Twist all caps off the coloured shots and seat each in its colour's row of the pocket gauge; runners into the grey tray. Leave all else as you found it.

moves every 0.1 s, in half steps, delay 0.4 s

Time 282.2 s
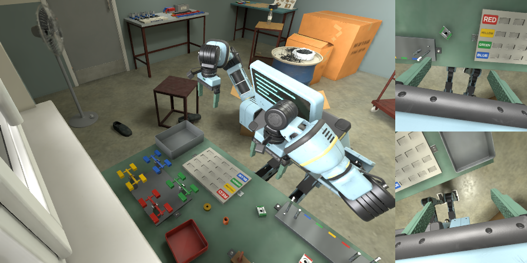C540 R515632463500600500445500584110e545606527 L561642374500600500446500584110e614624330

hold
R500498500 L500498500
R500492500e502492500 L500492500e500494502
R502484502e506482501 L502484502e502486502
R502478502e506472503 L502478502e505478503
R502472502e506466501 L502472500e505472503
R500466500e508460501 L500466500e505466505
R500460500e510454501 L500460500e507460507
R502454500e510450499 L500454502e507456509
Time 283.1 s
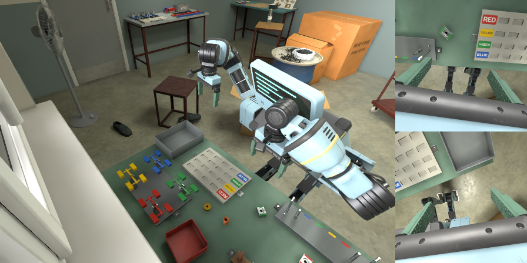C540 R515630463500600500445500584110e545604527 L561641374500600500446500584110e614623330

R502448500e510450499 L502448502e506454511
R500448500498500502500e510450499 L500448500498500502500e506454511
R500454500e510452499 L500454500e507456509
R500462500500500500500e506456499 L500462500500500500500e505460507
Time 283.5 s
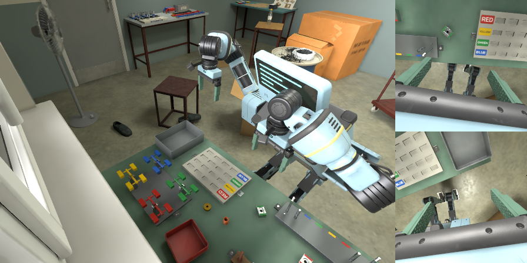C540 R515623463500600500445500584110e547595527 L561633374500600500445500584110e615615332

R500464500e504456499 L500464500e505462505
R498458500e506454497 L498458500e505458507
R500458500e506454499 L500458500e505458507
R500458500e506454497 L500456500e507456507
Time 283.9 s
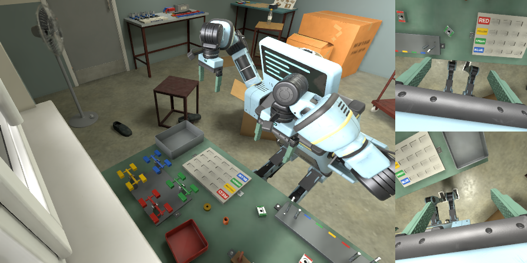C540 R516612463499600500445500584110e549584527 L561622374499600499446500584110e617605334

R500460500e506456499 L500460498e505458507
R500458500e506458497 L500458500e505458507
R500460500e506458497 L500460500e505460507
R500462500e504460497 L500462500e505460505
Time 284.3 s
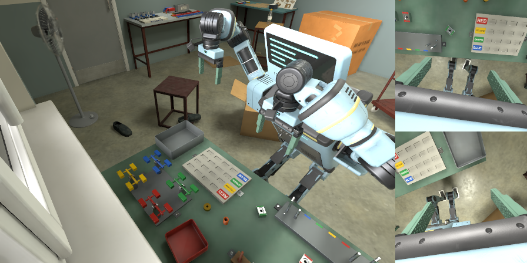C540 R515603463500600500445500584110e551574526 L561613374499600500445500584110e618596336

R500462498e504460497 L500464500e505462505
R500460498e504460497 L498462500e503460506
R500458500e504458497 L500458500e503458508
R498458500e504458497 L500458500e505458507
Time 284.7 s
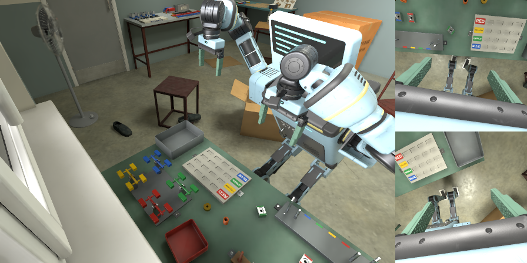C540 R515594463500600500445500584110e552565526 L561604374499600499445500584110e619587337

R500458500e506458497 L500456500e505458507
R500460500e504460497 L498458498e503458508
R500460500e504460499 L500460500e503460506
R500458500e504458497 L500458500e505458505
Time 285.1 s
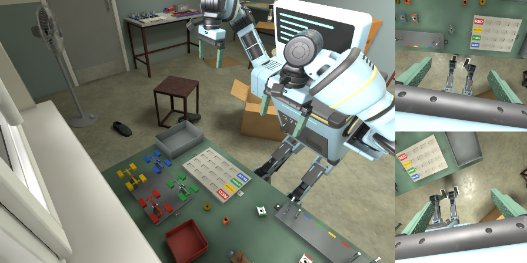C540 R515585463500600500445500584110e553556525 L561595374499600500445500584110e620578339

R500454500e506458497 L500454500e505454507
R500456500e506458497 L500456500e505456507
R500458500e504458497 L500458500e503458506
R500458500e504458499 L500458500e505458505
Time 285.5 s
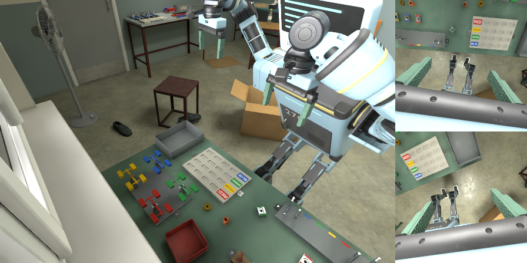C540 R515576463500600500445500584110e554547525 L561586374499600499445500584110e621569340

R500456500e506456499 L500458500e505458507
R500456500e506456499 L500458500e505458507
R500454500500500502500e506456499 L502454500e505454507
R500454502e508454501 L502452502e505454509
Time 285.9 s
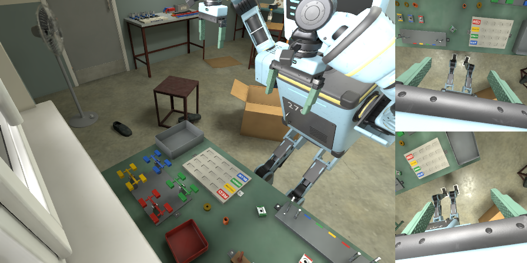C540 R515566463500600500445500584110e554538524 L561576374499600499446500584110e622559342

R502456500e508454501 L500454502e505456509
R502460500e506454499 L500460500e505460507
R500460500e506456499 L500460500e505460507
R500458500e504458501 L500458500e508458511
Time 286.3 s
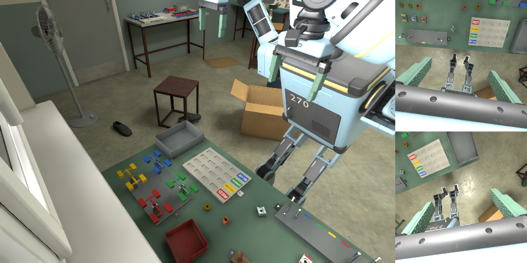C540 R515556463499600500445500584110e556528523 L561567374499600499445500584110e623550343

R500458500e502460500 L500458500e506458513
R498464500e500462500 L500462500e506462513
R498470500e498464502 L498470500e508464513
R498476498e498470502 L498478498e510468513
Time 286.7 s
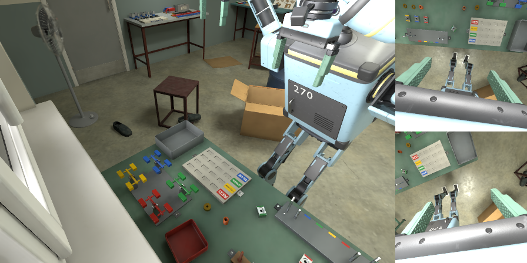C540 R516547463499600500445499584110e557518523 L562557374499600500445500584110e624540345

R498486498500500498500e498482498 L498488498e505480509
R495498497e493494495 L498498498e501492506
R495500497 L495500497502500498500
R498496498500500500500 L498496498
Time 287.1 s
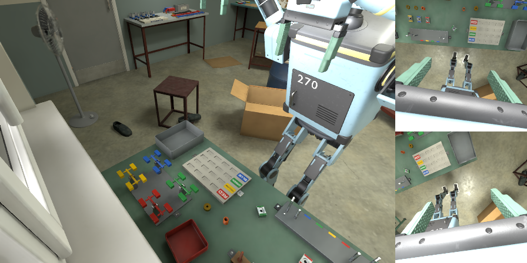C540 R516539463499600500445499584110e557510523 L561549374499600499445500584110e625531348

hold
hold
hold
R502498502
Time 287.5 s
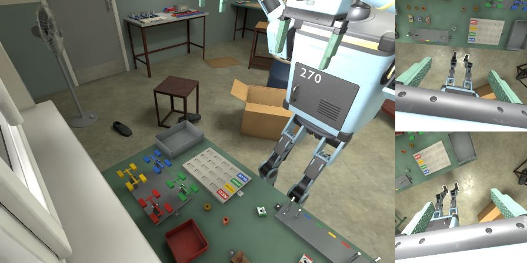C540 R515538463500600500445500584110e556507522 L561548373500600500445500584110e626529350

B501498503
B503494509
B506489516
B509485523
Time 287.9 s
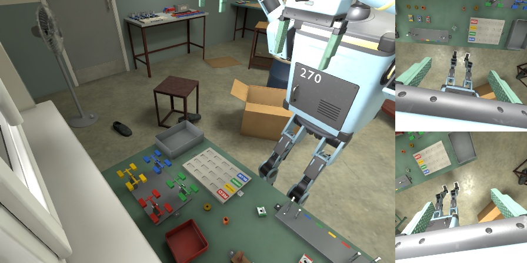C540 R515538462500600501445500584110e556507522 L561548373500600500446500584110e625529350

B511481529
B513477535
B515474540
B517471545
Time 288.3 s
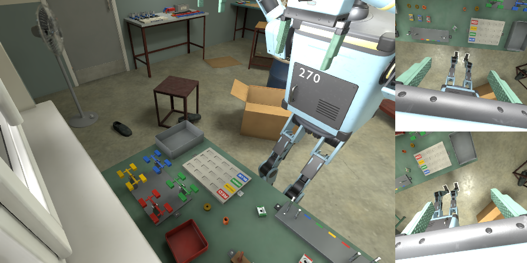C540 R513538460500600501443500582110e552507521 L561548372500600500443500582110e626529351

B519468549
B520466552
B521465554
B522464556
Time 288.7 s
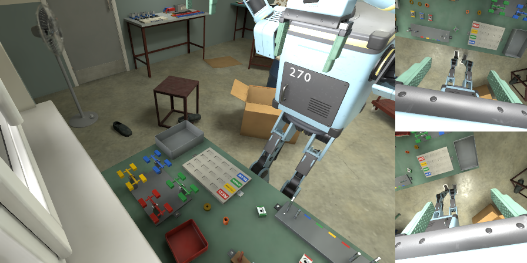C540 R503538452500600501435500576110e536507516 L560548369500600500435500576110e627529354

B522464557
B522464556
B521464555
B520465553
